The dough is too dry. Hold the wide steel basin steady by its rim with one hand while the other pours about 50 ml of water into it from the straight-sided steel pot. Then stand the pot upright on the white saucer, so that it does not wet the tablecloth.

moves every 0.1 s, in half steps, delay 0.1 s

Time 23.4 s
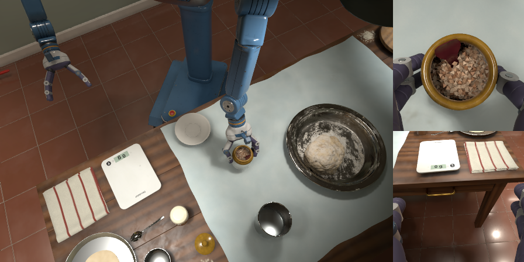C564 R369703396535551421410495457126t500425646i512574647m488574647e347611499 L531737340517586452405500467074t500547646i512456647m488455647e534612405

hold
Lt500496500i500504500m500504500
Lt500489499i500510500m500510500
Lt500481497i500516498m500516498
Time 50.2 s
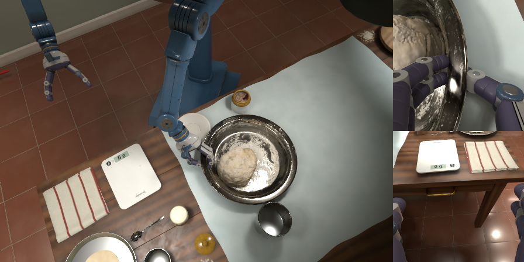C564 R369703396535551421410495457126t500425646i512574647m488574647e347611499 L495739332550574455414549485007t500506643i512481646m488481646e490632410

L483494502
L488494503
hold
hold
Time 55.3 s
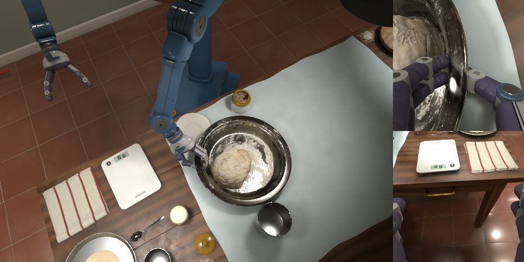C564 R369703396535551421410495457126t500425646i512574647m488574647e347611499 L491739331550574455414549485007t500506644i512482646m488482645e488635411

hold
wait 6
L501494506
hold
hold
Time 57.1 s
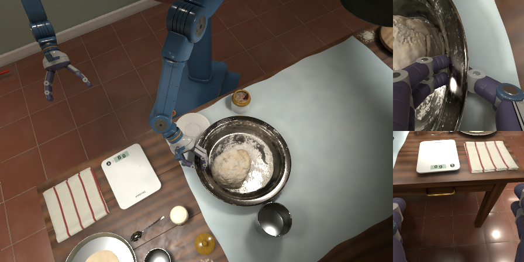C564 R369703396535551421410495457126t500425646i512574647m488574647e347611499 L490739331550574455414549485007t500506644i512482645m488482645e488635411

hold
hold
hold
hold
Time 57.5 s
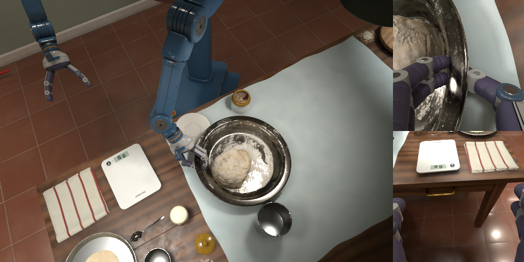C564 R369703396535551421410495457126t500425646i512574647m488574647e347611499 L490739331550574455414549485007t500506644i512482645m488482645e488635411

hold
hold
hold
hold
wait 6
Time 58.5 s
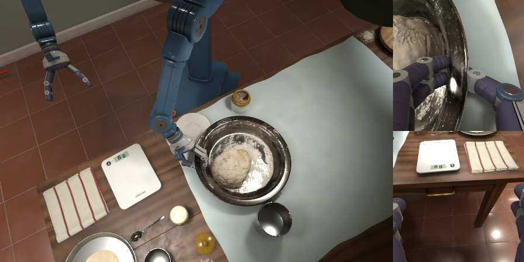C564 R369703396535551421410495457126t500425646i512574647m488574647e347611499 L490739331550574455414549485007t500506644i512482645m488482645e488635411

hold
hold
hold
hold
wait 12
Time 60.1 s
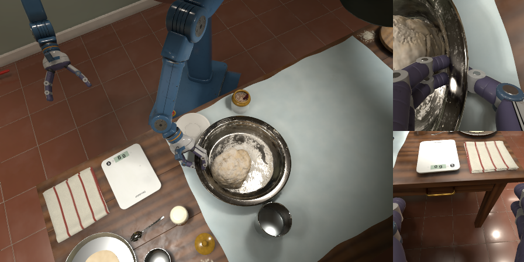C564 R369703396535551421410495457126t500425646i512574647m488574647e347611499 L490739331550574455414549485007t500506644i512482645m488482645e488635411

hold
hold
hold
hold
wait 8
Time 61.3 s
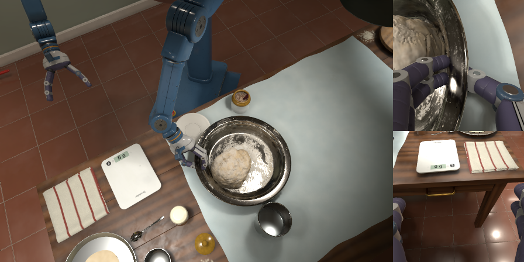C564 R369703396535551421410495457126t500425646i512574647m488574647e347611499 L490739331550574455414549485007t500506644i512482645m488482645e488635411

hold
hold
hold
hold
hold
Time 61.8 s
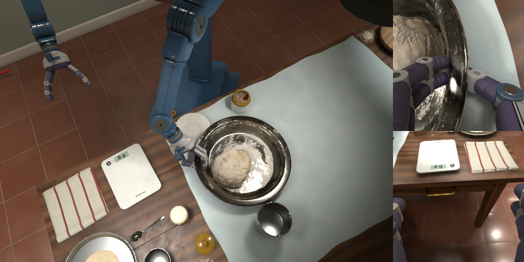C564 R369703396535551421410495457126t500425646i512574647m488574647e347611499 L490739331550574455414549485007t500506644i512482645m488482645e488635411

hold
hold
hold
hold
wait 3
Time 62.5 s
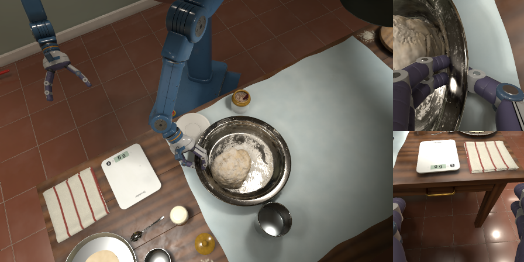C564 R369703396535551421410495457126t500425646i512574647m488574647e347611499 L490739331550574455414549485007t500506644i512482645m488482645e488635411

hold
hold
hold
hold
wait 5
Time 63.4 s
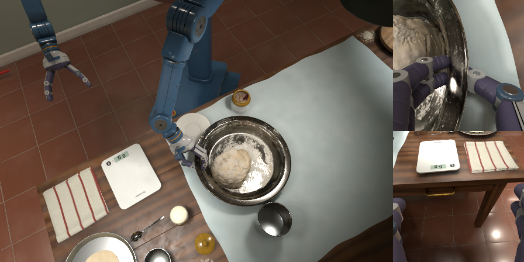C564 R369703396535551421410495457126t500425646i512574647m488574647e347611499 L490739331550574455414549485007t500506644i512482645m488482645e488635411

hold
hold
hold
hold
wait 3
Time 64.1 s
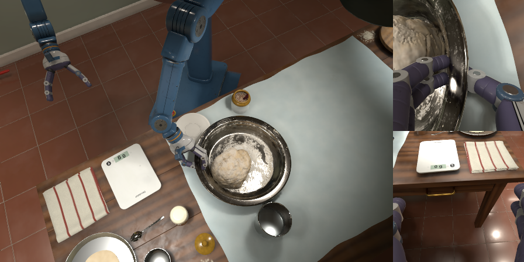C564 R369703396535551421410495457126t500425646i512574647m488574647e347611499 L490739331550574455414549485007t500506644i512482645m488482645e488635411

hold
hold
hold
hold
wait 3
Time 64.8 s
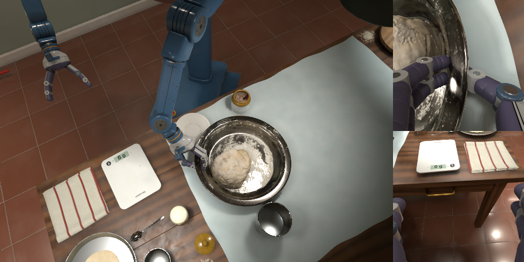C564 R369703396535551421410495457126t500425646i512574647m488574647e347611499 L490739331550574455414549485007t500506644i512482645m488482645e488635411

hold
hold
hold
hold
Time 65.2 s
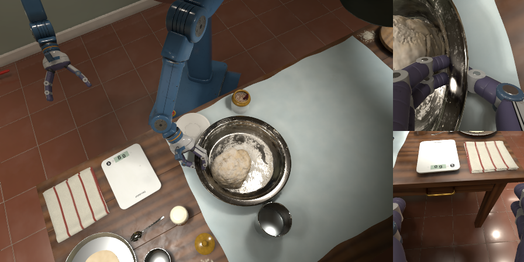C564 R369703396535551421410495457126t500425646i512574647m488574647e347611499 L490739331550574455414549485007t500506644i512482645m488482645e488635411

hold
hold
hold
hold
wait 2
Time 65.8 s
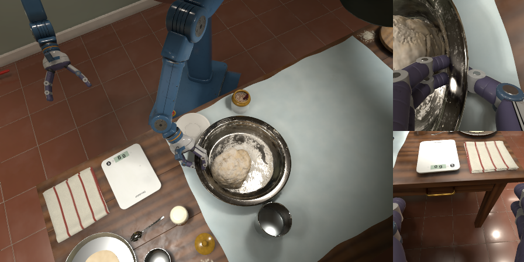C564 R369703396535551421410495457126t500425646i512574647m488574647e347611499 L490739331550574455414549485007t500506644i512482645m488482645e488635411

hold
hold
hold
hold
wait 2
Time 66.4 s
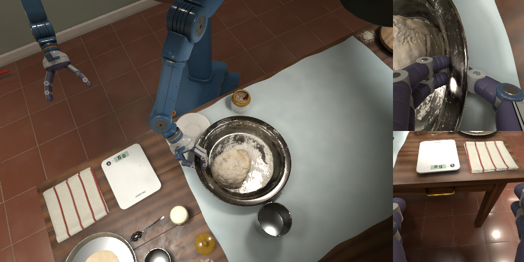C564 R369703396535551421410495457126t500425646i512574647m488574647e347611499 L490739331550574455414549485007t500506644i512482645m488482645e488635411

hold
hold
hold
hold
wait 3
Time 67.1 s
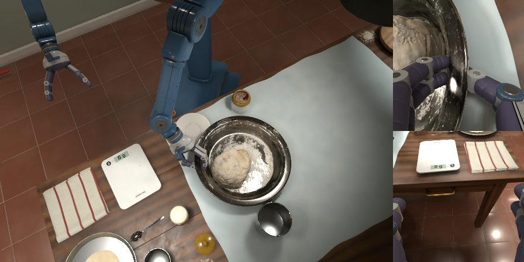C564 R369703396535551421410495457126t500425646i512574647m488574647e347611499 L490739331550574455414549485007t500506644i512482645m488482645e488635411

hold
hold
Rt500503500i500497500m500497500 Lt500486493i500518492m500516493
Rt500512500i500488500m500488500 Lt500494498i500508498m500507498
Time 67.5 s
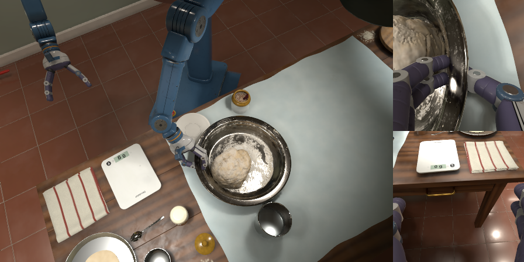C564 R369703396535551421410495457126t500425646i512574647m488574647e347611499 L490739331550574455414549485007t500506644i512482645m488482645e488635411

Lt500501500i500499500m500499500
Rt500510499i500490499m500490499 Lt500503500i500497500m500497500
Rt500507499i500490499m500490499 Lt500504499i500496500m500496500
Rt500506500i500489500m500489500 Lt500521500i500486500m500485500
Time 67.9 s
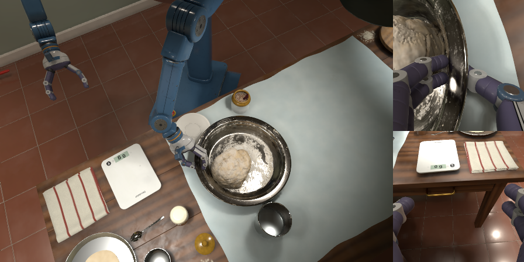C564 R369703396535551421410495457107t500437646i512561647m488561647e347611499 L490739331550574455414548485012t500509645i512480646m488480646e488635411

Rt500506500i500488500m500488500 Lt500537499i500474500m500474501
Rt500506500i500487500m500487500 Lt500540500i500466500m500466501
Rt500507500i500488500m500488500 Lt500540500i500464500m500462500
Rt500508500i500488500m500488500 Lt500531501i500473501m500471500
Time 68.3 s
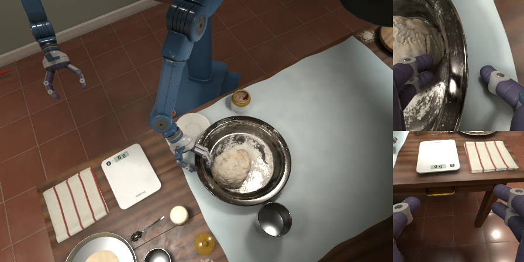C564 R369703396535551421410495457085t500445645i512547647m488547647e347611499 L490738331549574455414548485069t500542645i512456647m488456647e488634410

Rt500509500i500488500m500488500 Lt500520501i500484500m500480499
Rt500509500i500488500m500488500 Li500486498m500485497
Rt500509500i500488500m500488500 Lt500510498i500488497m500487496
Rt500509500i500489500m500489500 Lt500513496i500490497m500489496
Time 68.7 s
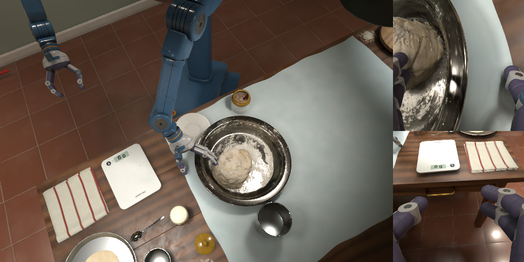C564 R369703397535551421410495457061t500455646i512533647m488533647e347611499 L490738331549575455413547485119t500567648i512430648m488430649e488634411

Rt500512500i500495500m500495500 Lt500513495i500494498m500490496
Rt500512500i500496500m500496500 Lt500512494m500492496
Rt500512500 Lt500511494i500499500
Rt500502500i500497500m500497500 Lt500511494i500502500m500493496
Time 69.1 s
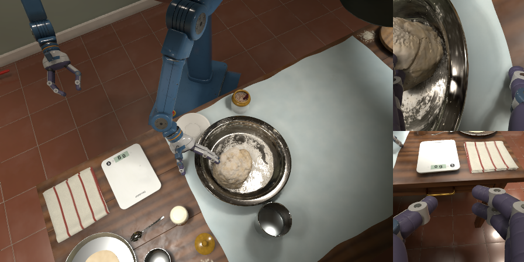C564 R369703397535551421410495457039t500468646i512524647m488524647e347611499 L490737331548575454413547484126t500573647i512420645m488425647e489633410

Rt500508498i500491498m500491498 Li500503500m500493496
Rt500502500i500499500m500499500 Lt500509495i500503500
Rt500509498i500495499m500495499 Li500503500m500494496
Rt500501501i500504501m500504501 Lt500506497i500503501
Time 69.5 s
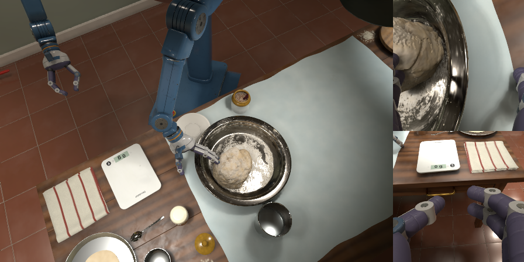C564 R369703397535551421410495457025t500476645i512518646m488518646e347611499 L490737331548575454413546484126t500577644i512423645m488425646e489633410

hold
Lt500505498
Lm500495498
Lt500504499i500501501
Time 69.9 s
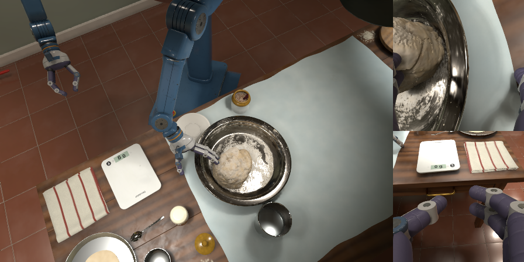C564 R369703397535551421410495457028t500477646i512521647m488521647e347611499 L490737331548575454413546484126t500577644i512425646m488424645e489633410

Lm500496499
Lt500503499i500502501
L505504509t500503499
L503498512501502496500m500497499
L499488514501504493500t500502499m500497499
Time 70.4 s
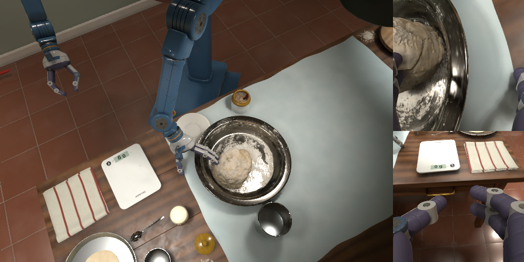C564 R369703396535551421410495457028t500477646i512522647m488522647e347611499 L490737331548575454413546484126t500577644i512426647m488424646e489633410

R502496507501502498500 L496464515499506492500t500501500
R510496503502500494500 L496438515497508490500t500499501i500499500m500497500
R524496496504500488500 L504418511496514489500t500497501m500502501
R540494488505500484500 L516408502491522488500t500497501m500504501
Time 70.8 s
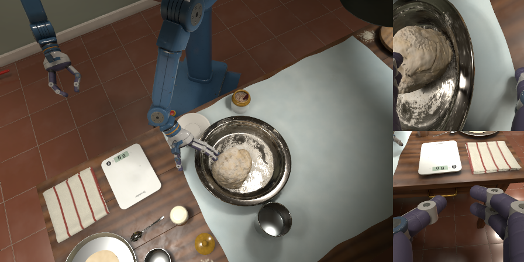C564 R371703395536550422410498457028t500477646i512522647m488522647e347610497 L489729333550572451415551488126t500578644i512426647m488421645e486627413

R559492477510500477500 L530408491485526493500m500504501
R572492470511500473500 L541422484482526504500
R578492465513498470500 L548434481484522518500
R581492465513498470500 L546448483491516528500t500499500
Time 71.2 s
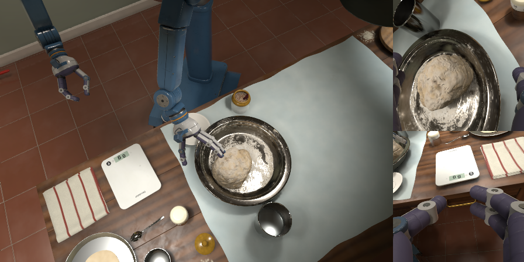C564 R384702389545549425411517457028t500477646i512522647m488522647e356604481 L495711329540565436414551498126t500576645i512426647m488426646e489609417

R581490465516498470500 L542456485494510533500
R581490465516498470500 L540462488497506536500
R581490465516498470500 L539470490499502537500
R581490465516498470500 L539474490500500538500
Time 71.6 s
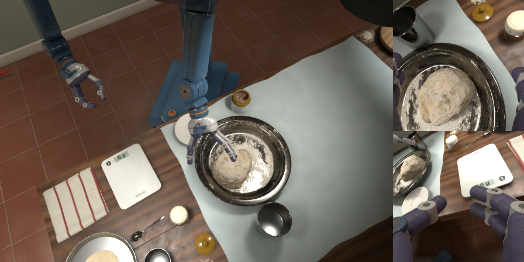C564 R401701381557546432419541459028t500477646i512522647m488522647e372600463 L503703325519571432404528503126t500575645i512426647m488426646e505596416

R581490465518496471500 L539476490502498537500
R581490465519496472500 L539476490503498535500
R581490465519496472500 L543474488503498535500
R581490465519496472500 L550474485502500537500
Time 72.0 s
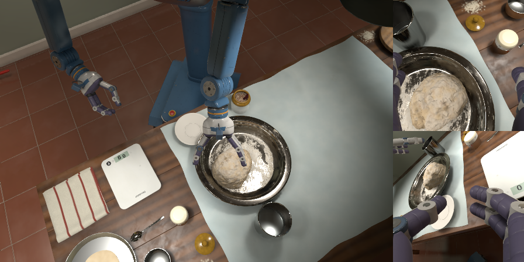C564 R418699373568542440430562465028t500477646i512522647m488522647e388601450 L509697321500574433400502502126t500575645i512426647m488426646e524591415

R569492470517496478500 L545480487501500531500
R549494480512498484500 L535488492500502523500
R535496487510500487500 L526486490498502516500
R529496489509500489500 L525488491499502514500
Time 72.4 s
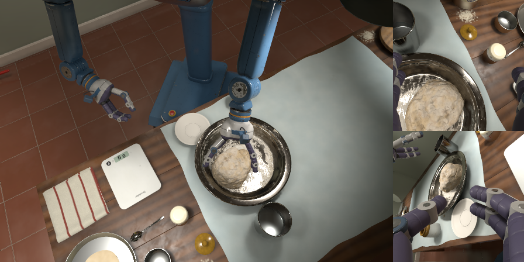C564 R432698366575538446441576471028t500477646i512522647m488522647e400605443 L517692315484573434402481503126t500575645i512426647m488426646e542592416

R533494488509498489500 L529488492499502514500
R553494478512496484500 L550478481498504516500
R573494471519494479500 L574466464496508515500
R587494467524494476500 L588458452493508502500
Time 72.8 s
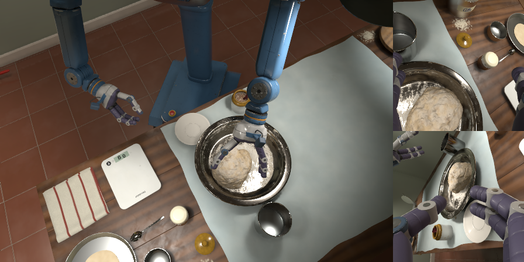C564 R440697362580535451450583477028t500477646i512522647m488522647e406608440 L524687311474570434405470506126t500575645i512426647m488426646e552595417

R588496465526494477500 L592456450491506488500
R584498467526492477500 L585456453491502475500
R581498472524492479500 L579458458493498467500
R571500477522494482500 L564464467494496465500
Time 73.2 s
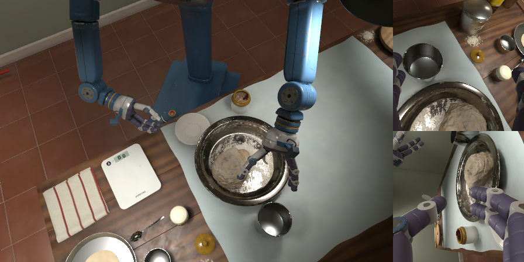C564 R458697354588530462465593492028t500477646i512522647m488522647e416617436 L542679299477569431403479512126t500575645i512426647m488426646e559600417

R559502483517496485500 L550472475495494471500
R543504491513496490500 L535478487496494479500
R527502501508498493500 L522486497498496486500
R513498505504500495500 L512490504
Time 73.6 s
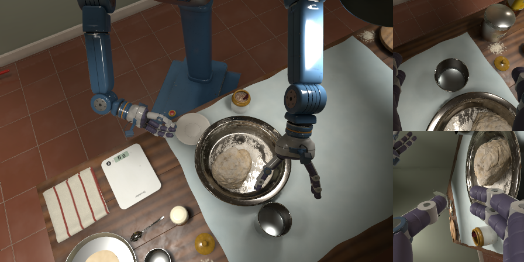C564 R469698350591526469473596502028t500477646i512522647m488522647e421628433 L551674293491569429401497510126t500575645i512426647m488426646e556601415

hold
hold
hold
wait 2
R503494510
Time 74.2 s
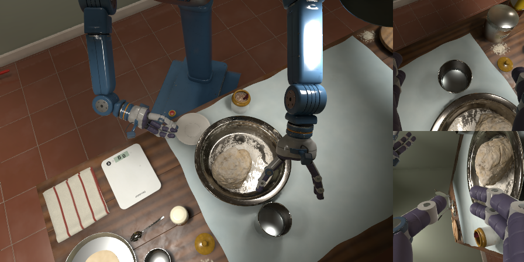C564 R470698349592525469475597504028t500477646i512522647m488522647e422629433 L551674292492570429400499510126t500575645i512426647m488426646e556602414

hold
L504498511
hold
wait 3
R504502511e485558496 L504504511e468542470
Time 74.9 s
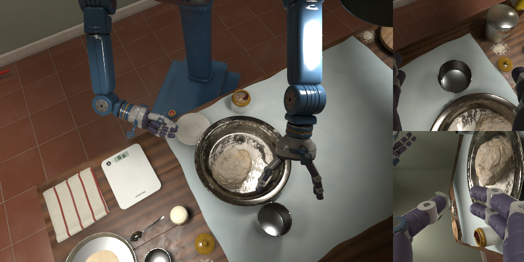C564 R470698349592525469475597504028t500477646i512522647m488522647e422629433 L551674292492569429400499510126t500575645i512426647m488426646e556602414

R503516510e485572496 L504518511e468554470
R504532508e485588496 L505532509e468568470
R504544508e485600496 L505544509e468576470
R504542508e485598496 L505544509e468578470
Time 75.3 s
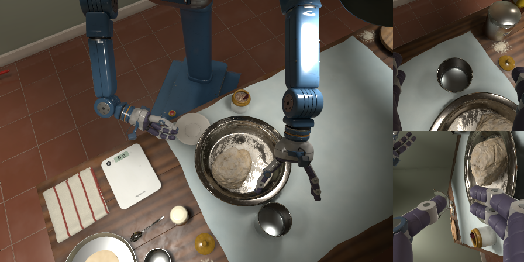C564 R470704350592525469475597503028t500477646i512522647m488522647e421633433 L551679292492569429400499510126t500575645i512426647m488426646e555605414

R503534510e487592497 L504538511e468576473
R503534510e487592497 L504538511e468578473
R503536510e487594497 L504538511e468576473
R504536508e487592497 L505538509e469574471
